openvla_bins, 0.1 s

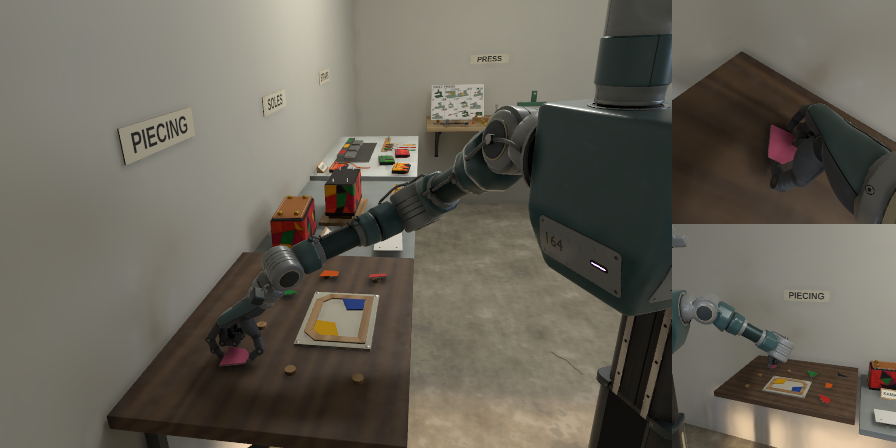R -211 282 990, 2 98 18, -98 -2 18, 37, tips 15 11 113, 15 83 114, 7 43 74, -10 40 66, -21 39 59. Base. Camera 1446, -4 -93 -36

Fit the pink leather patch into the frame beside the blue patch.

128 129 129 128 128 128 91 129 130 125 129 126 125 128 128 128 128 128 128 128 128 128 128 128 128
